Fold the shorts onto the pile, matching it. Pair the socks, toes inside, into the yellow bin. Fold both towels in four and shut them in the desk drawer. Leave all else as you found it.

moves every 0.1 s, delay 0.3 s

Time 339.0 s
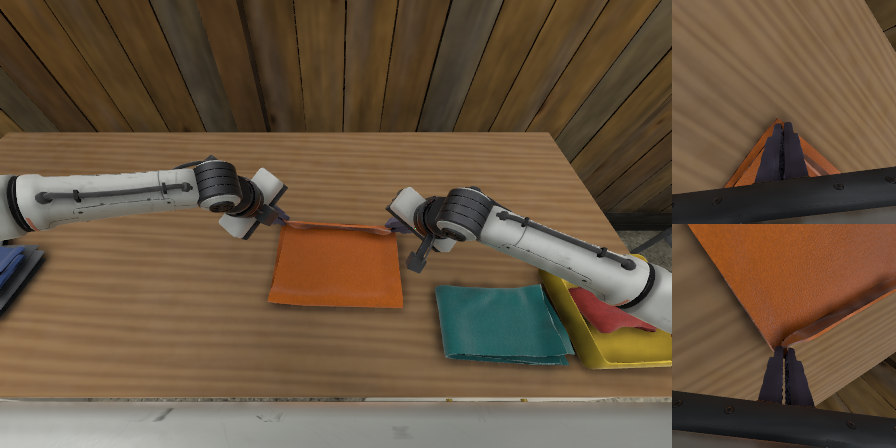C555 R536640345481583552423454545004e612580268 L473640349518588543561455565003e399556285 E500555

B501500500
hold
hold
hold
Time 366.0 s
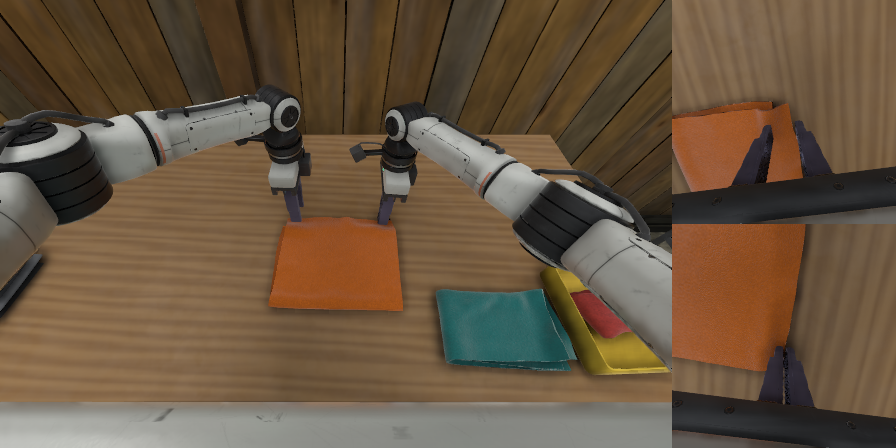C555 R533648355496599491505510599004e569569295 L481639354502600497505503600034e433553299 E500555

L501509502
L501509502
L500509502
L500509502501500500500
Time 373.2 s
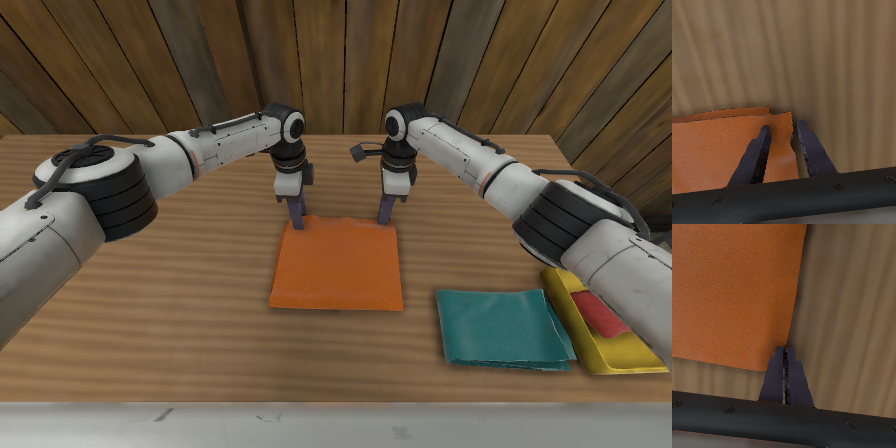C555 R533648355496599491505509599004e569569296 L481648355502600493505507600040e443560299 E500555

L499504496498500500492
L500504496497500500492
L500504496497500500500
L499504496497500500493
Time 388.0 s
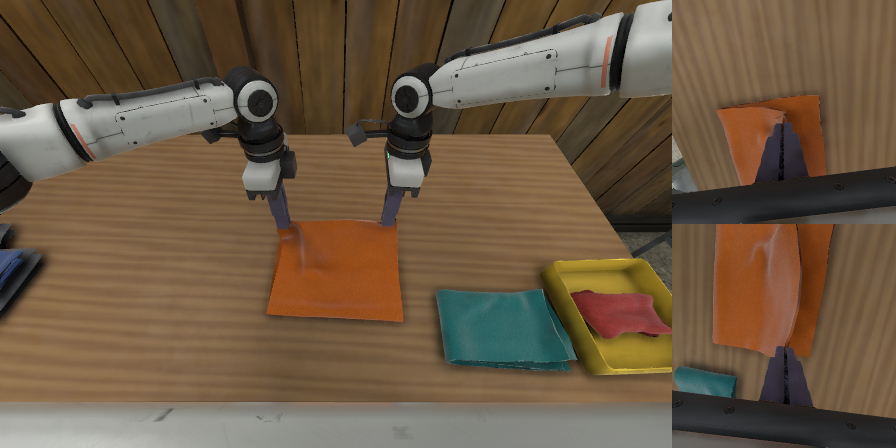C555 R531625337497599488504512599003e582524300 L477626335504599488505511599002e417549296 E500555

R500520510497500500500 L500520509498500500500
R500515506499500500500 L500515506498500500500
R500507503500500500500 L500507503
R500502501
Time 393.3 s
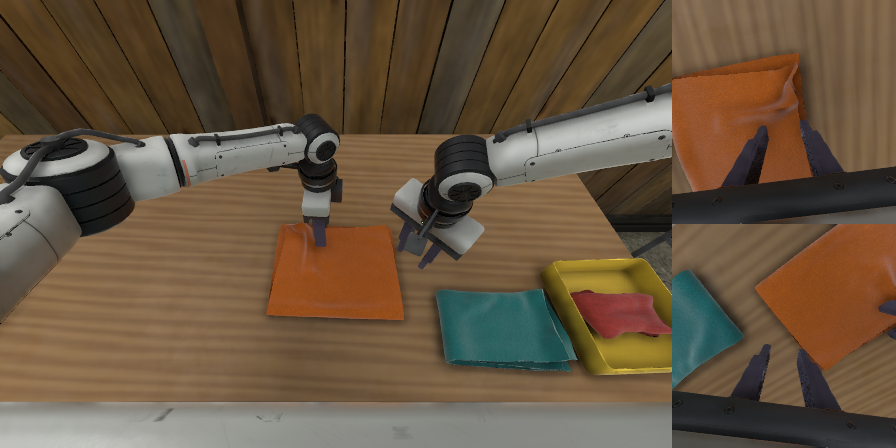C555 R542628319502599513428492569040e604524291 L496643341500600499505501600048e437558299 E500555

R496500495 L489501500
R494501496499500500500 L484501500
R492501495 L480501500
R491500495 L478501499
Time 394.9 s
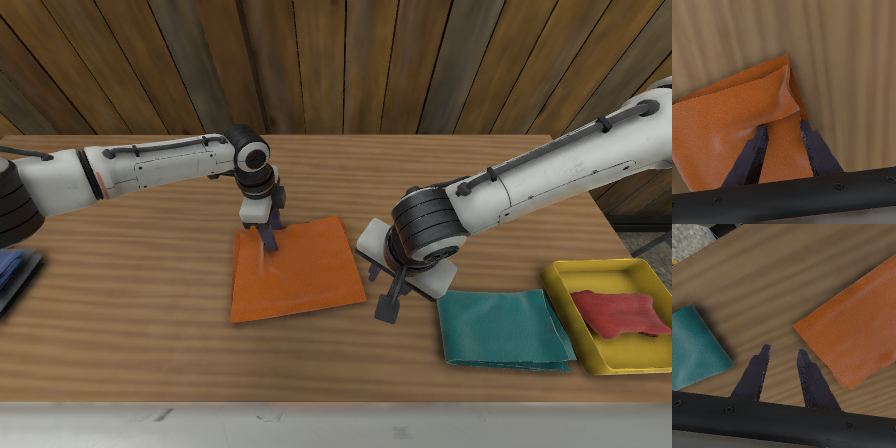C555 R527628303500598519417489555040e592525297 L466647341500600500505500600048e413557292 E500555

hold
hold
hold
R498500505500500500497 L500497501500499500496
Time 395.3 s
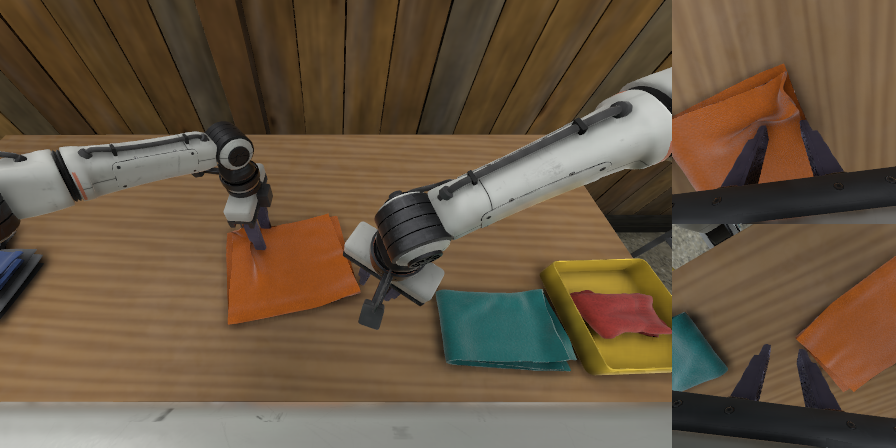C555 R523628302500598519417489555040e588526298 L461646341500600500505500600048e409556291 E500555

R495501511500500501493 L501495501500499500492
R492502517 L501492500
R489503522500500501492 L502490499500501500492
R487504523e492502503 L501490500500501500492
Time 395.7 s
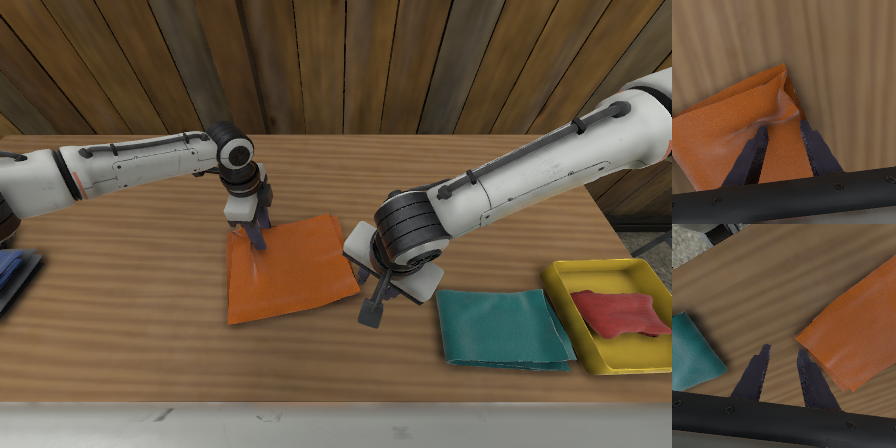C555 R522628303499598519417489555040e588526299 L461645341500600500505500600048e409556291 E500555

R487504523500499502492e490502503 L501492500500500500492e499492502
R487503523 L501492500500500500493e500493502
R487504522500500502495 L501493500500500500493
R486505522 L500497500
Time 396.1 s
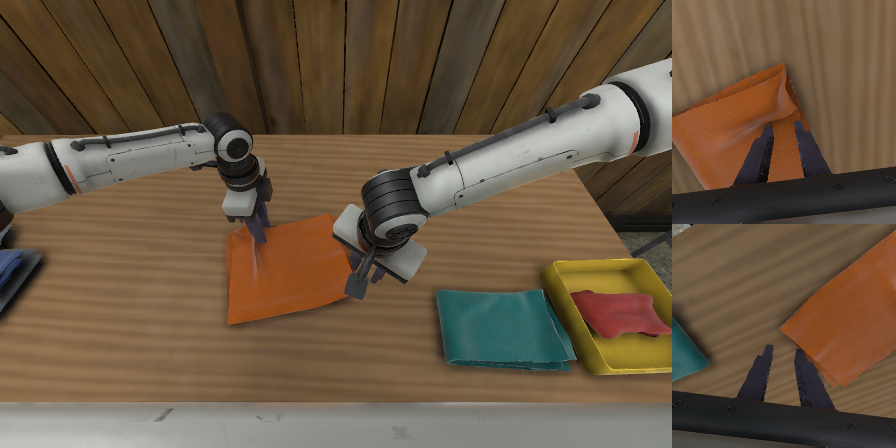C555 R519629311498598519418488555032e585527300 L462642341500600500505500600032e409554291 E500555

R485505522500500501496 L500498500500499500496
R484505521500500501500 L498499499500496499500
R483504520500500501497 L495499498500495498496
R483504520 L492500496499495498500
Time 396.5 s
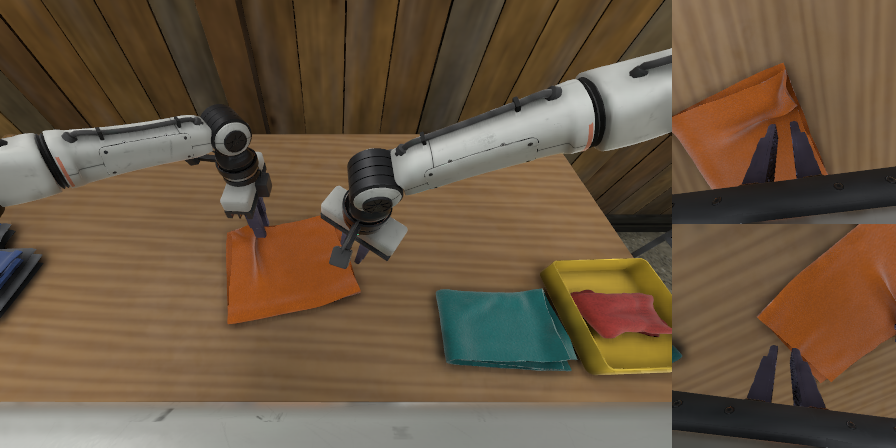C555 R512631322496598518418486555019e580530301 L462638341500600500505500600020e408552291 E500555

R483505519500500500497 L490500495499494498500
R482504519e479506502 L488500495500494498500
R481504518 L486500494500495498496
R482506518 L485501493500494499500
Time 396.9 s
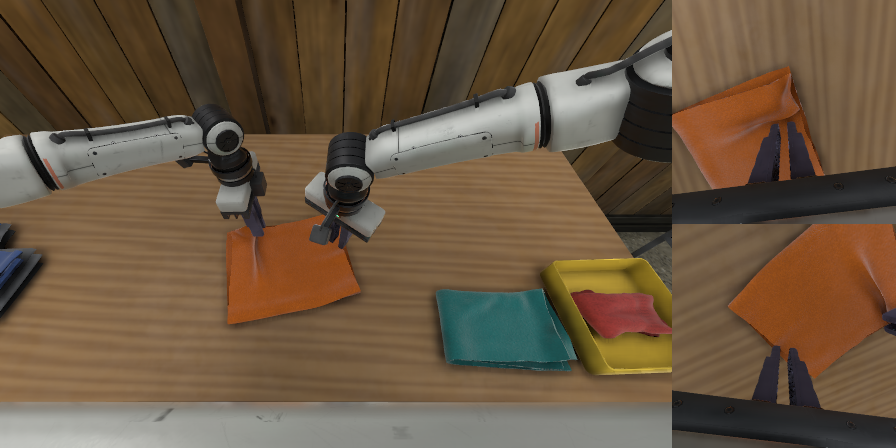C555 R504633331495598517418486555012e573534302 L460638340502600500498500600012e406552290 E500555

R483508519501500501497 L486501494500494498497
R484511518 L487501496499494498500
R486513517501500500497 L488502497499493498500
R490516513 L491512498
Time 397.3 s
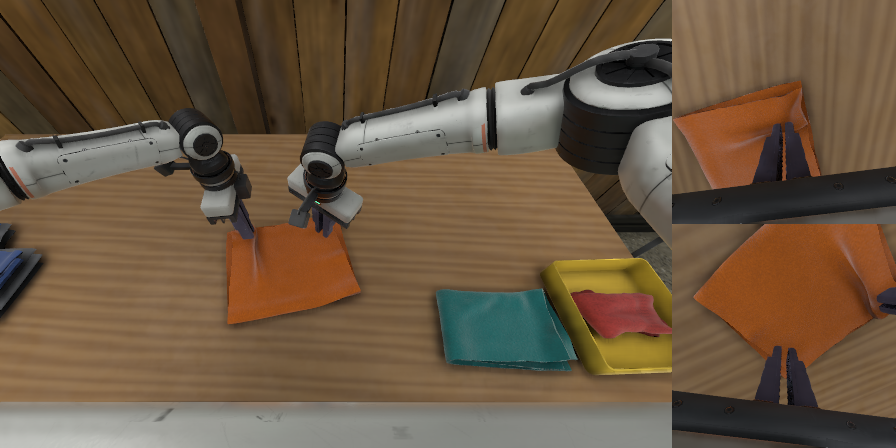C555 R496636339495598517418486555009e563538303 L454638337505600500489500599006e399552286 E500555

R495518509 L495521499
R498516505 L498520500500500500500
R499511503 L499514500
R499505501 L499507500
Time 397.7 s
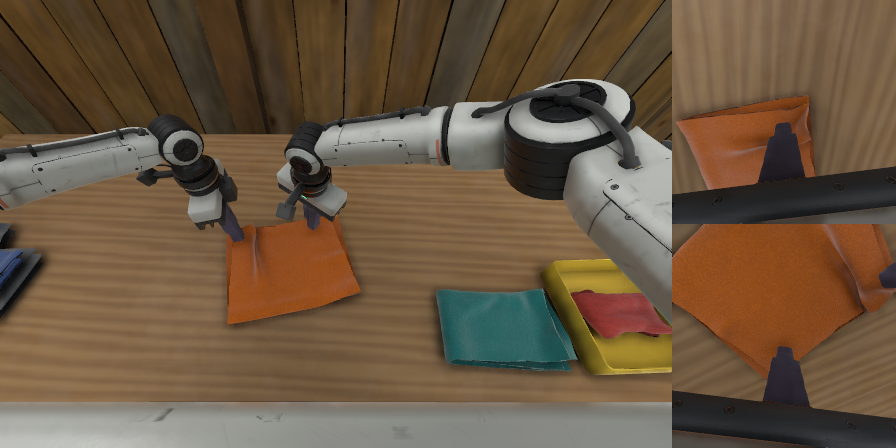C555 R490642346495598517418486555000e554546301 L449640336508600500481501598000e395553282 E500555

hold
L500501500
hold
hold
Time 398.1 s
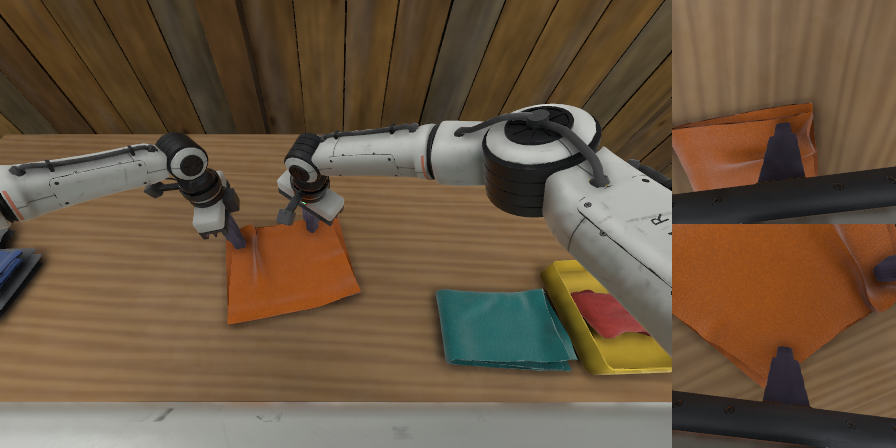C555 R490647348495598518418486555000e552550300 L448647336508600500481502598000e396556282 E500555

hold
R500501500 L500501500
R500502501 L500502500
L500503500
L500503500
hold
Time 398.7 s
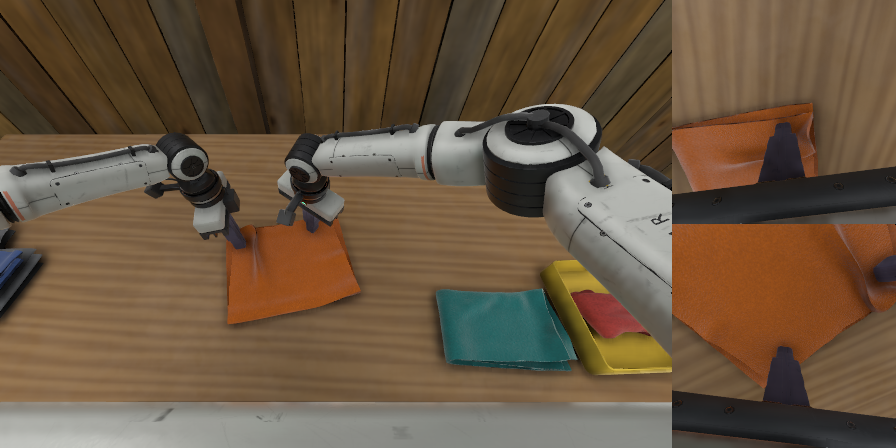C555 R490647348495598518418486555000e552550300 L448647336508600500481501598000e396556282 E500555

R500502500
R501502501
R503501501 L500503499
R505501502
R506502502 L500502500
R506502502
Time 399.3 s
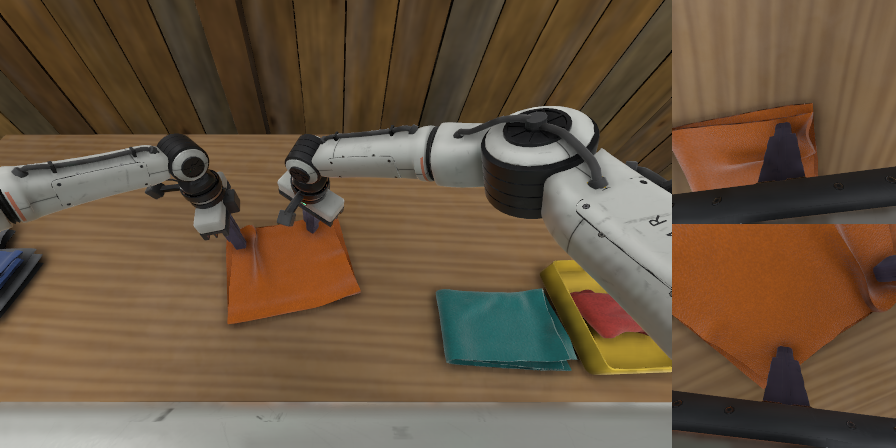C555 R490647348495598518418486555000e552550300 L448647336508600500481501598000e396556282 E500555

R507502502
R508502502 L500503499
R508502502
R508502502
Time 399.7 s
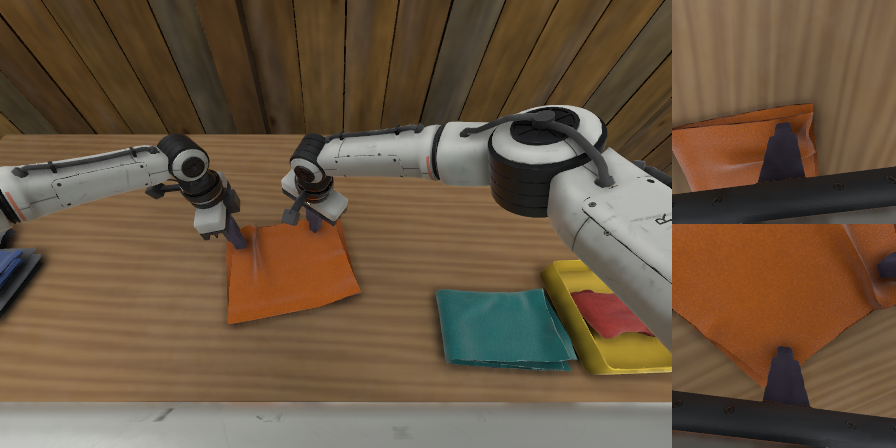C555 R491647349494598518418485555000e554550301 L448647336508600500481501598000e396556282 E500555

R508502503
R508502503
R508502502
R508502502
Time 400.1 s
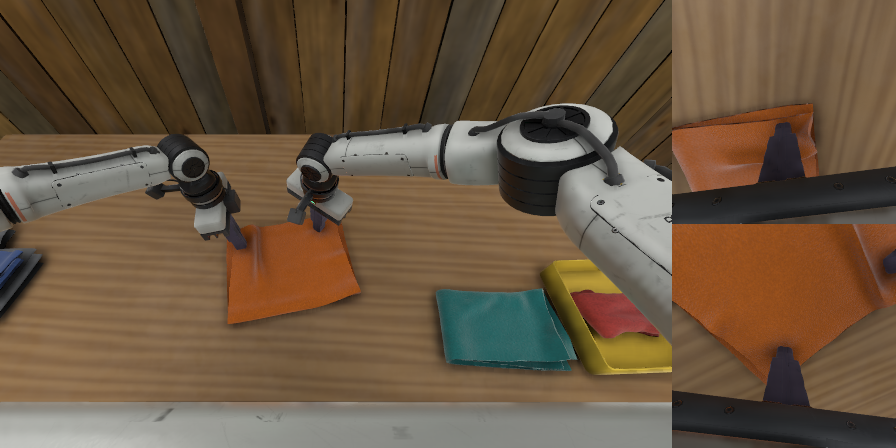C555 R494647349494598518418485555000e556550301 L449647336508600500481501598000e396556282 E500555

R507503502
hold
R504502501
hold
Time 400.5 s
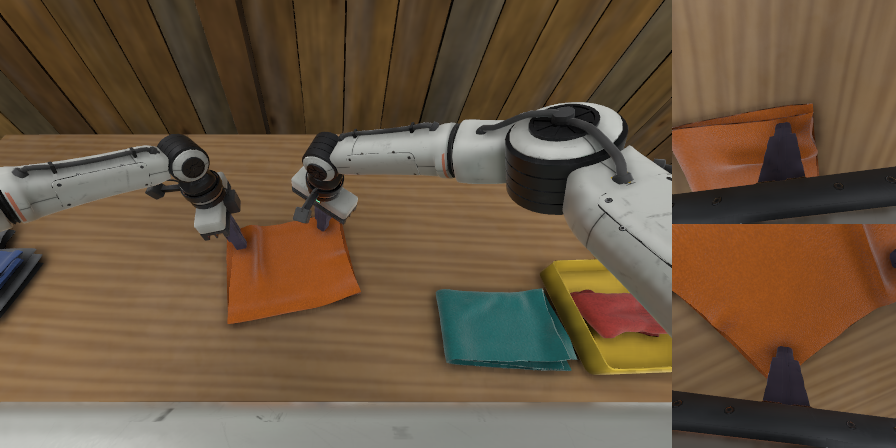C555 R496647350494598518418485555000e558550301 L449647336508600500481501598000e396556282 E500555

hold
hold
R503503501 L500503500
R505503501 L502503499499501500500
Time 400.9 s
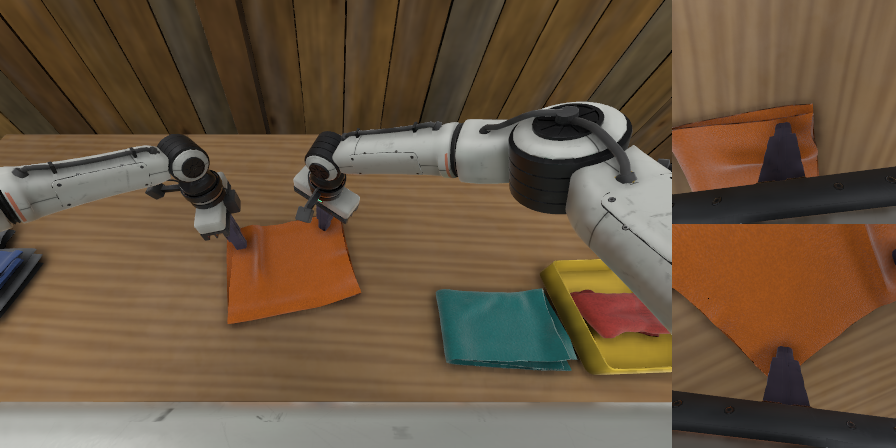C555 R497647350494598518418485555000e558550301 L449647336508600501481501598000e396556282 E500555

R508503500500500498500 L504503499
R511503500 L506502499
R512503500 L507502499
R513503500 L508503499
R515503500 L509502499
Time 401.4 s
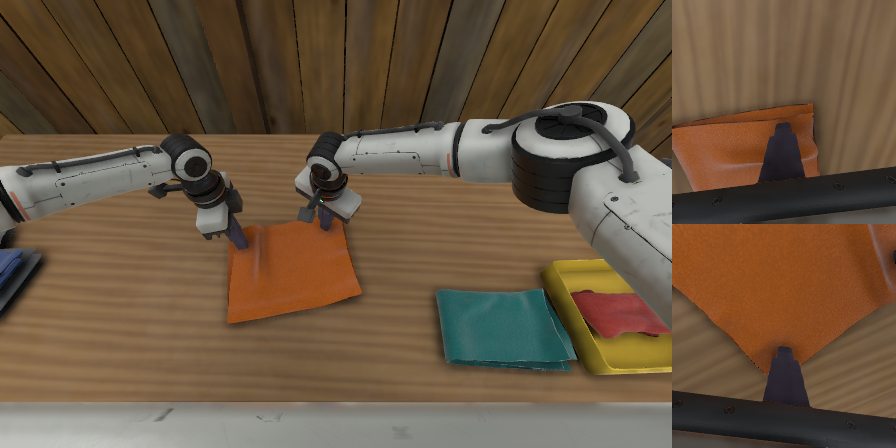C555 R498647350495598518418486555000e559549301 L450648336508600500482502598000e397557283 E500555

R516503500 L510502499
R515503500 L510502500
R515503500 L510502500
R515503500 L510502499
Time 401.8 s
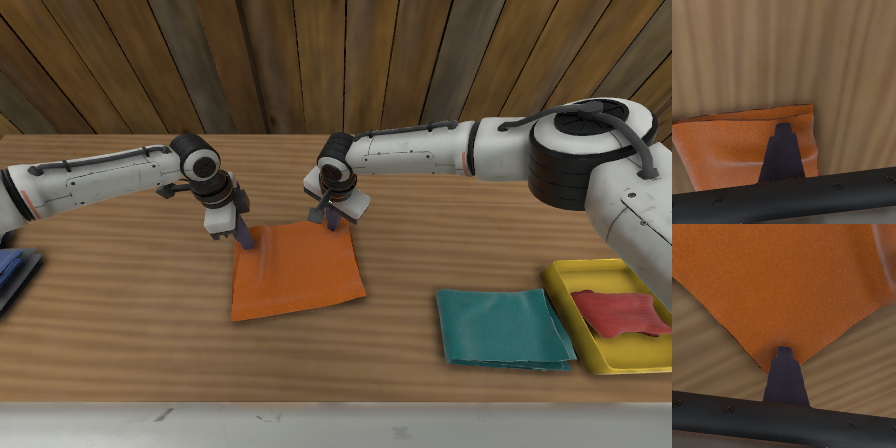C555 R503647350495598518418485555000e563549302 L454647336508600500482502598000e399557284 E500555

R516503500 L510502499
R515503500 L509502499
R515503500 L509502499
R513503500 L508502500
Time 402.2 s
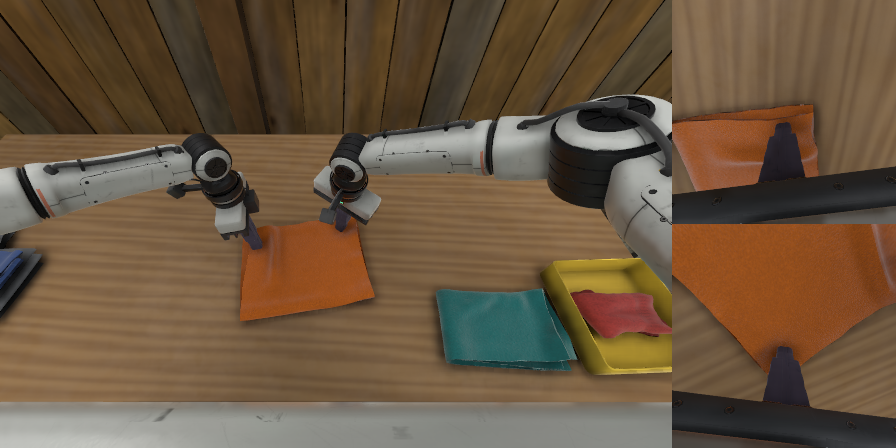C555 R508647349495598518418485555000e568548302 L458647336508600500482502598000e401558286 E500555

R511503500499500499500 L506502500
R509503500 L504502500
R507503500 L502502499
R506503500500500499500 L501502499
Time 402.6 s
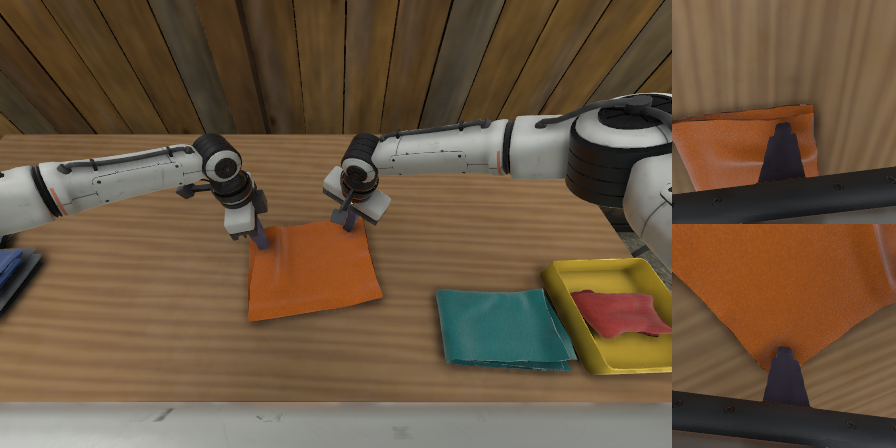C555 R512647349495598518418485555000e572547302 L462647336508600500482502598000e404558287 E500555

hold
R504503500
hold
hold
